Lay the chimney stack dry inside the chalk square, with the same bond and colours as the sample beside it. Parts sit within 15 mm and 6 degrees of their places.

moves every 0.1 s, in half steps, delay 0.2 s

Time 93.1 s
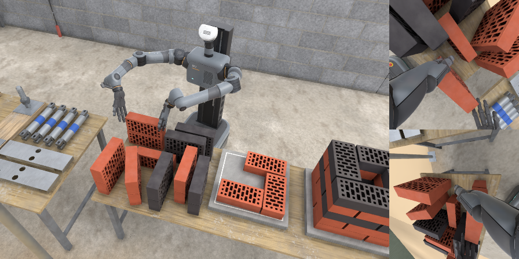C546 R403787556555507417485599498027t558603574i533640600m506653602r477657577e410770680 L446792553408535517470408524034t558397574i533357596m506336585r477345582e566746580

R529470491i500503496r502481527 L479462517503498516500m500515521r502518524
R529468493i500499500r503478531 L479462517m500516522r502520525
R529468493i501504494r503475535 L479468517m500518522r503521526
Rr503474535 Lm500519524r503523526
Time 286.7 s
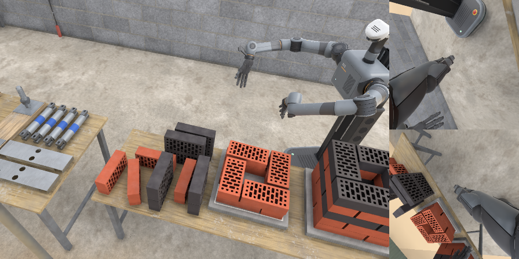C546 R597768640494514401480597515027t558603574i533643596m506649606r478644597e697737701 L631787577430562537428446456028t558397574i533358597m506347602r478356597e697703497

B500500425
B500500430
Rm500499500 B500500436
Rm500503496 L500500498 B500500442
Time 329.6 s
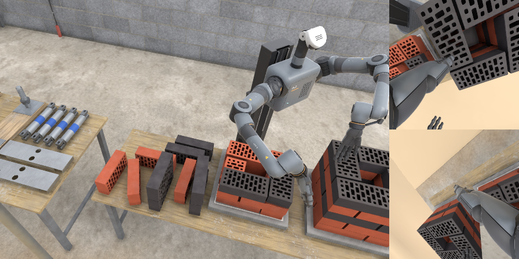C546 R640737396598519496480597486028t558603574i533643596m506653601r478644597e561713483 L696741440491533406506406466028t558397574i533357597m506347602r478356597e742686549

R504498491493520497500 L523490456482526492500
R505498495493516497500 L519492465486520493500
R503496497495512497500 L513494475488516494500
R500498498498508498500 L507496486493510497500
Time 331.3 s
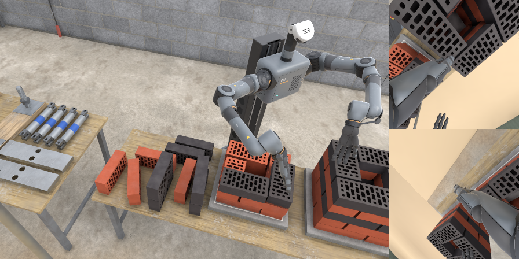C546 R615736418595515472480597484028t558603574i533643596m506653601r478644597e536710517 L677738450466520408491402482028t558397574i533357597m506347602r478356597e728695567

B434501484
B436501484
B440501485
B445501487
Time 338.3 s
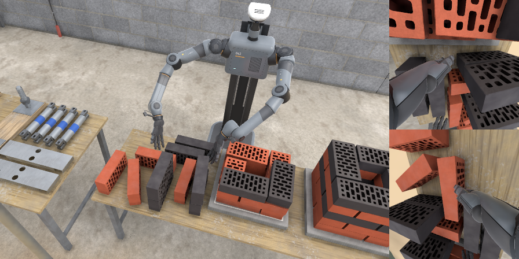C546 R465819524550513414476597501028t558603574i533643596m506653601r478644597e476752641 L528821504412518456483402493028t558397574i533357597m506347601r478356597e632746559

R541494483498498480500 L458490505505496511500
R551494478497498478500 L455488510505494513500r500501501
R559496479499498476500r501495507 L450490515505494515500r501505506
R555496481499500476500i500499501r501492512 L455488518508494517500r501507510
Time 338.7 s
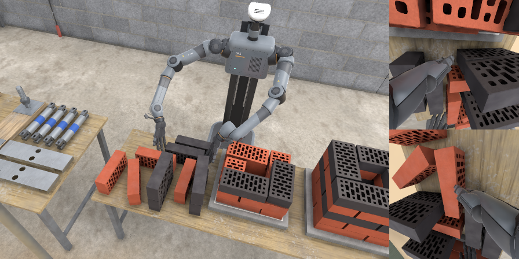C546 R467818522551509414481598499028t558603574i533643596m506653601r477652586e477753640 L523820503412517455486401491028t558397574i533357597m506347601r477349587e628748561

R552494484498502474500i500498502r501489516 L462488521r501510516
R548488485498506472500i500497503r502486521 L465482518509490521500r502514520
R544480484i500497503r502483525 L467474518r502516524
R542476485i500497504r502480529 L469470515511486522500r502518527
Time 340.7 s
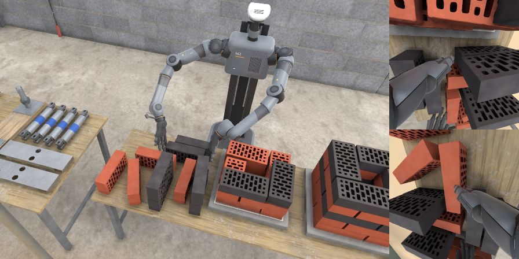C546 R469814520553512416480598502027t558603574i533641598m506653601r477655581e475749640 L521816503412520456482402492028t558397574i533357597m506347601r477345581e627743560

R548402485495508470500i500501498 L463396519
R548386485i500502497r504466534 L463378519e503434487
R548378485 L463368519512486528500e506430490
R548374487493508471500i500502497 L463364517r504535536e507436494
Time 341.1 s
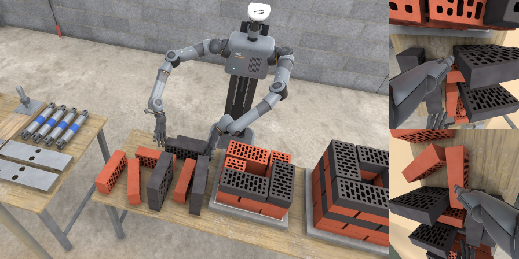C546 R469800520553512416480598502028t558603574i533642598m506653601r477654582e472739643 L521802503412520456481402492028t558397574i533357597m506347601r477345580e630730556

R552374484 L467368516
R564384482495508470500 L478378511
R578398481 L495390507
R599414476497510468500 L517406502
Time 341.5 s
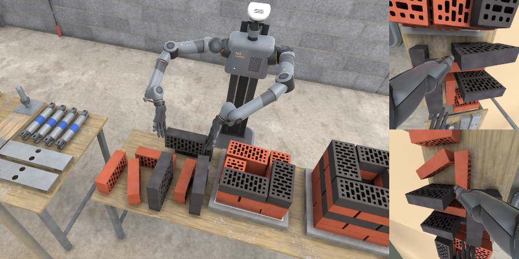C546 R470775520552513416479598502027t558603574i533641599m506653601r477654582e470726646 L522777503412521457481402492028t558397574i533357597m506347601r477345580e635716555

R616428470497510468500 L536420498
R634440466497508468500 L556434496509484529500
R644448466499510467500 L566442491
R646452467 L570446491510484526500
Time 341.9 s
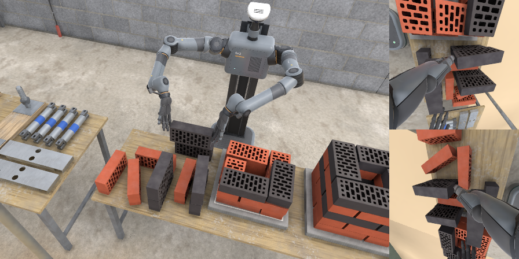C546 R482764517552514416479598503027t558603574i533641599m506653601r477654582e470720644 L533767501412521457481402492028t558397574i533357597m506347601r477345580e650709554

R644452468497510468500e509492457 L570446491e579490515
R639452471499510467500 L566446493
R639452473 L566448491508484527500
R641454472499512469500 L568450491508484525500
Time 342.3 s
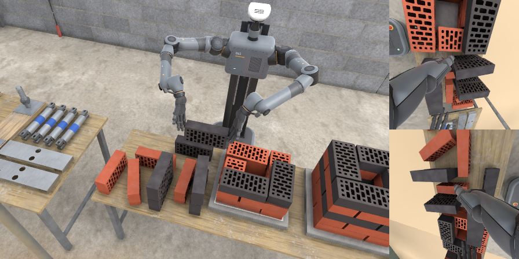C546 R504758512552515416480598505027t558603574i533641599m506653601r477654582e472716637 L556761496412521457480402492028t558397574i533357597m506347601r477345580e669707558

R641454472499512469500 L570452491
R639456473499510469500r504466534 L570454491510484524500
R640462475499512469500 L572460492
R638468475499512469500 L570466493
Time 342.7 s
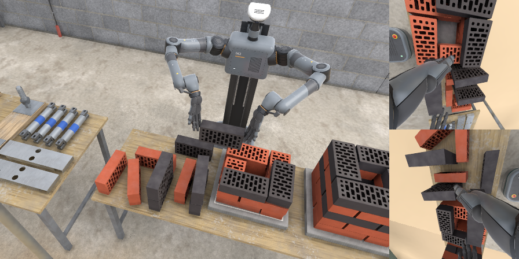C546 R528753506552517416481598509027t558603574i533641599m506653601r477654582e475714625 L580755491413522456480402492028t558397574i533357597m506347601r477345580e685707565

R638472475499512469500 L570472491
R637474473499512469500e547490426 L570476491509484523500
R637476473499512469500 L572478490
R636476476501512469500 L570478491
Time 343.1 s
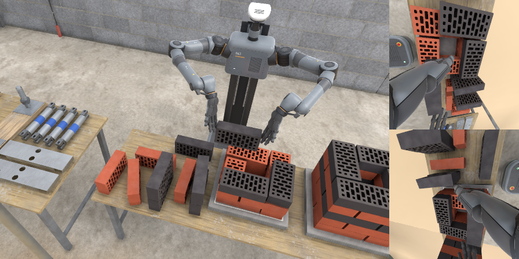C546 R547752502552519417483598511027t558603574i533641599m506653601r477654582e483712611 L600753487413522455480402492028t558397574i533357597m506347601r477346582e697709573

R636476476 L569480489e532502534
R634476476500514471500 L569480489509486523500e527502531
R634478476502514471500 L567478489
R626476478 L559480491
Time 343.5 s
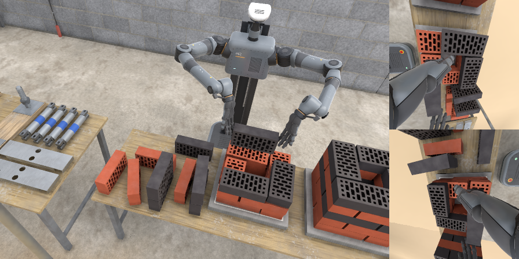C546 R573752496552521417484598515027t558603574i533641599m506653601r477654583e495710597 L626753482414522454479403492028t558397574i533357597m506347601r477346583e704710580

R617478482500514471500 L550480493
R597476484 L532480495
R577476489498514472500 L512480499
R554476494 L487478505
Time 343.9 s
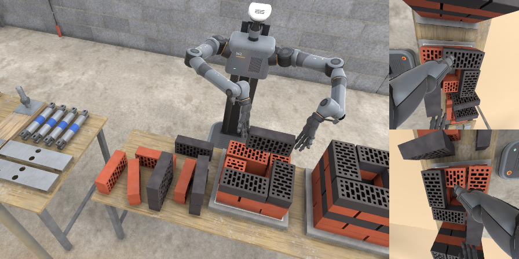C546 R591753492552523418485597518027t558603574i533641599m506653601r477653584e509710588 L645753478414523454479403491028t558397574i533357597m506347601r477347584e707711584

Rr504467532
L459480509
hold
hold
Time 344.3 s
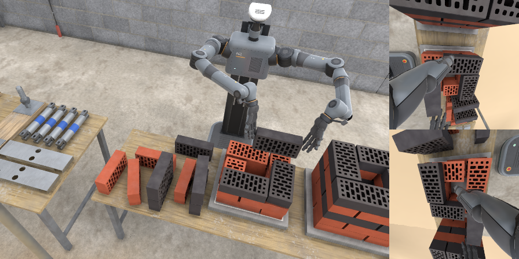C546 R594753492552523418485597518027t558603574i533641599m506653601r477653585e512710586 L648753478414523454479403492028t558397574i533357597m506347601r477347584e707711584

hold
hold
R531474499 L461480511
hold
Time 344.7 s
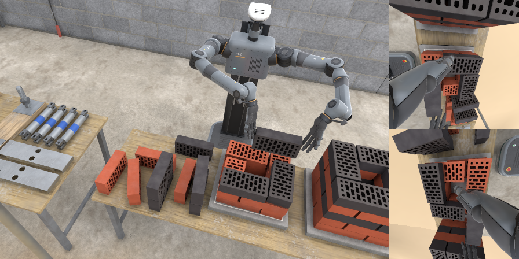C546 R594753492552523418485597518027t558603574i533641599m506653601r477653585e512710586 L648753477414522454479403492028t558397574i533357597m506347601r477347584e707711584

hold
R530494495 L459500507509488523500
R529516493 L457522508
R527538492 L452546507
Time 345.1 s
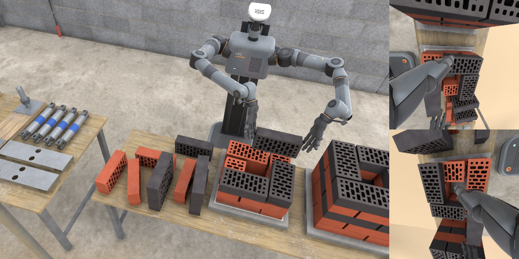C546 R594753492552523418485597518027t558603574i533641599m506653601r477653585e512710586 L648753478414522454479403492028t558397574i533357597m506347601r477347584e707712584

R526548490 L452556505
R530548495 L455554508
R533536499 L459542509
R531516503496512472500 L461524511
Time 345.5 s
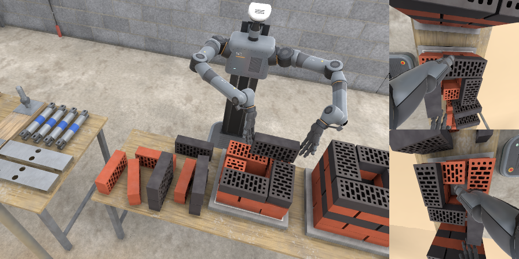C546 R593767490552523418485597518027t558603574i533641599m506653601r477652585e513717585 L647768477414523454478403492028t558397574i533357597m506347601r477346583e707717583

R530504506 L464512514509488523500e497512495
R526496506496512474500 L466500514e500504500
R524494507 L469498515
R522492507 L472498514509490523500
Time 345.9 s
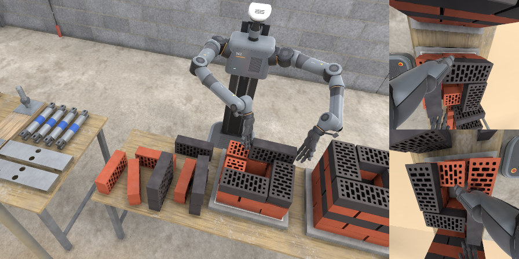C546 R593775491553523418485597517027t558603574i533641599m506653601r477652587e513720585 L648776478414523454478403493028t558397574i533357597m506347601r477347585e707719582

R522490507497512476500 L475500516
R525490509 L473500516r504531527
R528490508497510478500r503469527 L469500517509492521500r504532526
R531488511r503468525 L466498524r504531524
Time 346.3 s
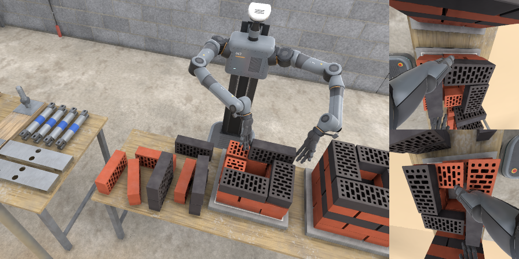C546 R592778493552522418485597517027t558603574i533641599m506653601r478648592e511720586 L650778479414522454479403493028t558397574i533357597m506347601r478353594e708719583

R535486519r503469524 L468496532509492521500
R541484528r503470523e502490500 L471494543
R545482535r503471521e502488500 L472494549
R546484539e500494500 L473496553
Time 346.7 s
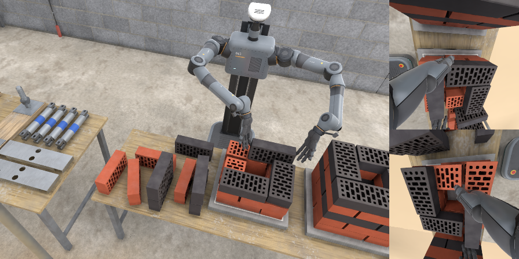C546 R592778497552523418484597517027t558603574i533641599m506653601r478643598e510718586 L651779482414523454478403493028t558397574i533357597m506347601r478358599e710717587

R548486539e495502503 L473500553
R550490540e498508500 L470504556512490524500
R552494542496512472500r503473520e503510497 L468506558
R554498541495512470500r503473520e503512497 L466512561r503525518
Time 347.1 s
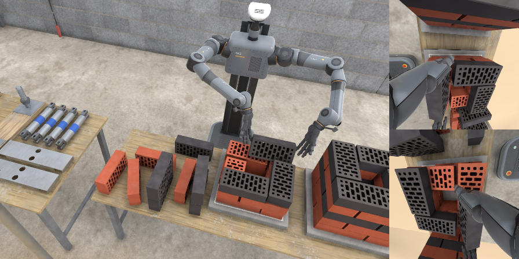C546 R594778506552524418483597518027t558603574i533641599m506653601r478642599e508715588 L654778492415523454477403493028t558397574i533357597m506347601r478359600e714713595

R556504541r503473521e509516494 L464518559r503525518
R551510536r503473522e507524494 L461524554510492526500r503525519
R547512528 L461526548r503525520
R543510519495514470500r503471525 L459522538510490526500
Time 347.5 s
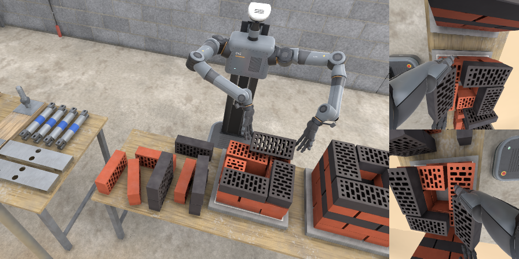C546 R599782518553525419483597518027t558603574i533641599m506653601r478648593e508714588 L656783504415524454477403492028t558397574i533357597m506347601r478355596e716710602

R539504510 L459516528
R535494500 L457506518
L457498510
hold
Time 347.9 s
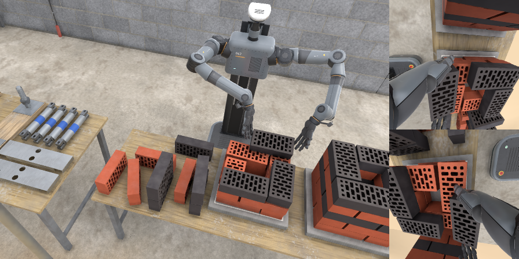C546 R601787523553525419484597519028t558603574i533641599m506653601r477650589e509716587 L657788509415524454477403491028t558397574i533357597m506347601r478353594e717709604

hold
hold
hold
hold
R528484479i500501498 L454494496r503529524
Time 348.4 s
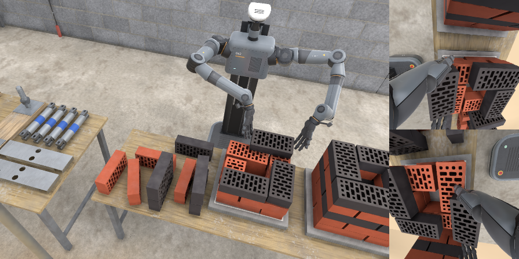C546 R601787523553525419484597519028t558603574i533641598m506653601r477651589e509716587 L657788510415525454477403491028t558397574i533357597m506347601r478353594e717709604

R526486470 L451496484
R523488458i500502497r503468529 L449498473
R522490452i500503497 L445498467
R519490447 L444498461r504530525
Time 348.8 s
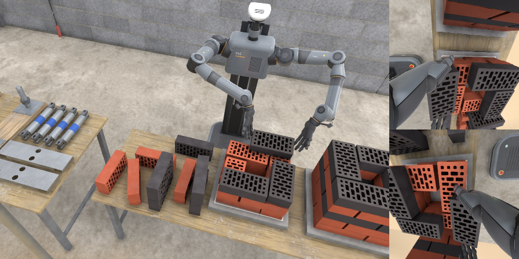C546 R600788519553524419484597519027t558603574i533640600m506653601r477651589e509717587 L656789505415525454477403490028t558397574i533357597m506347601r478353593e716711601

R516490445492512475500 L444498459
R516490443492512475500i500502497r503469529 L447498456r504530525
R515494449i500501499e508522492 L450500460501490524500r504532526
R516498460493512477500 L456504467
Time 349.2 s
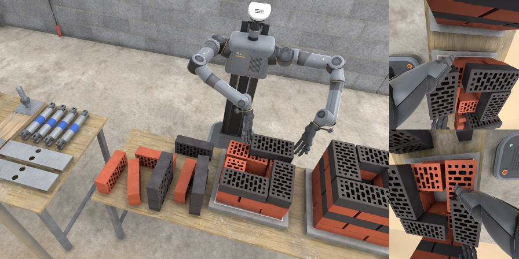C546 R598789511553525419485597520029t558603574i533643596m506653601r477651588e511719586 L654790497415525454477403489028t558397574i533357597m506347601r478352592e714716594

R512500473491510479500i500499501r503469529 L461506480501492522500
R513498485r503469528 L465504491r504532525
R510498490492510483500r503468528 L470500496500492518500
R503506493495508487500 L483506498499494515500
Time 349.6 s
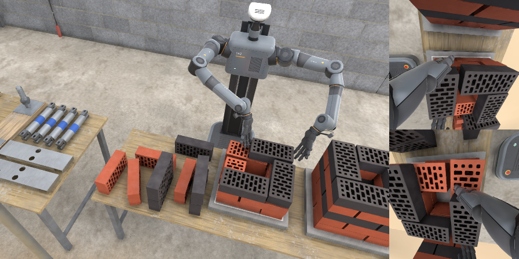C546 R597791508554524419485597518028t558603574i533643597m506653601r478648592e511720586 L654793493414524454478403490028t558397574i533357597m506347601r478355596e712719591

R497512495496508491500r503469525 L495510497501494512500
R489506496494506493500r503472521 L507504494500494508500r503526518
R483494496493504495500r503474517 L515490493497496507500r503522514
R485470497495504497500r502479512 L515468495497496505500r502513508
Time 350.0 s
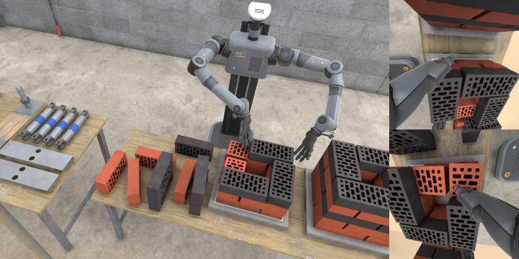C546 R594794509553525419483597519028t558603574i533643596m506653601r480630610e510721587 L658794493415525454476403492028t558397574i533357597m506347601r480373612e713720591

R488446501r501488506 L510446500498498502500r501504502
R489430505497502497500r500496502 L499428506r500496498
R480422504500502498500r499505497e474456520 L486424509500498502500r499484490
R461436507502502498500r498520487 L461438511r498479484
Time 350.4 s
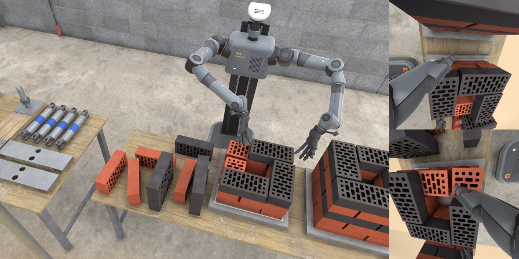C546 R591784510553524419483597518028t558603574i533643596m506653601r481616618e506716589 L659784492415524454477403493028t558397574i533357597m506347601r481381617e714715594

R443456509503502497500r498522485 L439456512502500498500r498481485
R421476512506500499500r498517488 L417474514503500495500r499489489
R405490515508500498500r499509491 L401488516r499494494e487490476
R399498516508500498500r499506493 L396496519503500497500e483494469
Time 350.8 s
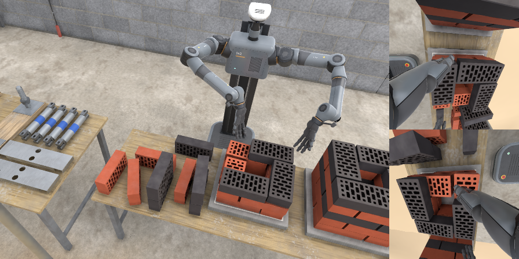C546 R577774512552527419484596522028t558603574i533643596m506653601r479640603e496710597 L644774496416526453475404491028t558397574i533357597m506347601r478358599e714712595

R401500516508500500500r500504495 L396498521503500495500
R401500516508500500500 L398500521503500495500
R403500518508500498500 L398498521503500495500
R402500518508500498500 L396498521505500495500
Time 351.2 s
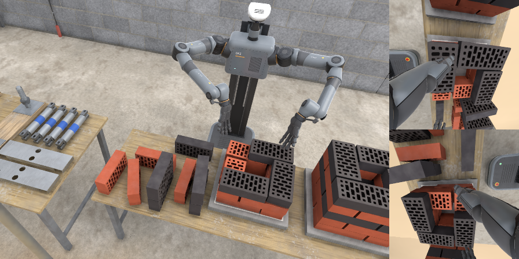C546 R557774516552532421484595527028t558603574i533643596m506653601r478644597e484711610 L624774500416529454472404490028t558397574i533357597m506347601r478356597e709711586

R401500516508500500500 L394498522505500495500
R401500516508502500500 L396498521503498495500
R401500516506502499500e479496552 L398498521503498495500
R402502518508500498500 L399500523503500495500
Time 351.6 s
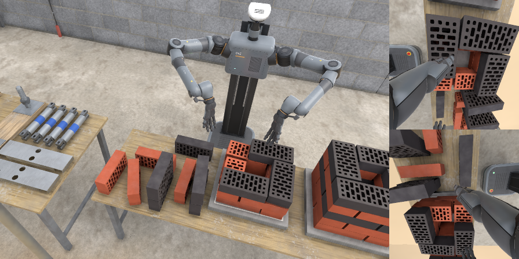C546 R536774519552536423485593534028t558603574i533643596m506653601r478644597e476713623 L601773504418534454469406488028t558397574i533357597m506347601r478356597e699712575

R402502518508500500500 L397498523503500495500e429492448
R403500518508500500500 L396498521503500495500e419488450
R402502518508500498500 L396498521503500495500
R402502518508500498500 L396500521505500497500
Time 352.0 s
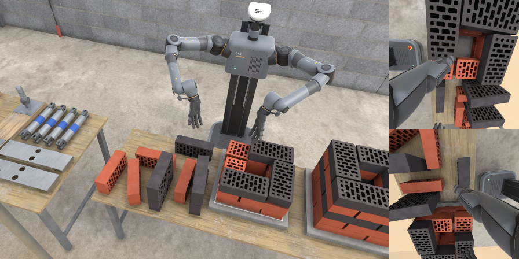C546 R511775524552541425486591540028t558603574i533643596m506653601r478644597e473712633 L576774510419538455465408485028t558397574i533357597m506347601r478356597e684710563

R403500518508500500500 L398498521505500497500
R403500518508500500500 L399498523503500495500
R405504517508500498500 L400502522501500496500
R415516515506500499500 L412514520501500496500
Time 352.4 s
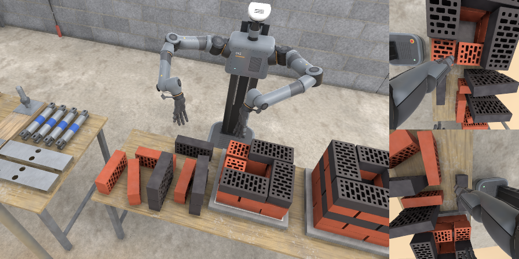C546 R492775528553545428487588545028t558603574i533643596m506653601r478644597e472713637 L556774514420542456462409483028t558397574i533357597m506347601r478356597e664711556

R431532511506500501500 L428530516503500497500
R452552507 L449550509502500498500
R470570505 L468570505
R486588501500502500500e502528483 L486588503
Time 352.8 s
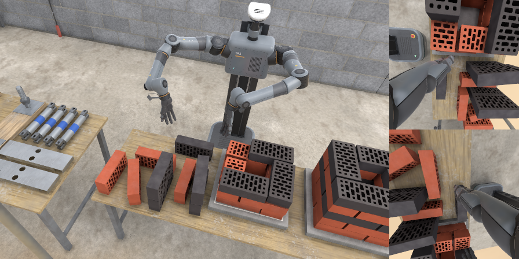C546 R476784531553548430487586549028t558603574i533643596m506653601r478644597e472717637 L539782518422545457459411482028t558397574i533357597m506347601r478356597e647714554

R496598501e503534479 L497598503e475544499
R500594500 L502594500
R500584500 L502584500
R500566500 L502568502
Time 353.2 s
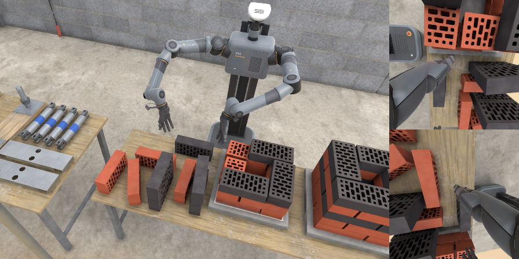C546 R475804531553548430488586549028t558603574i533643596m506653601r478644597e472724633 L538803518421544457459410482028t558397574i533357597m506347601r478356597e641724554

R500548502 L502548502
R500524502 L502522500
L500506500
hold
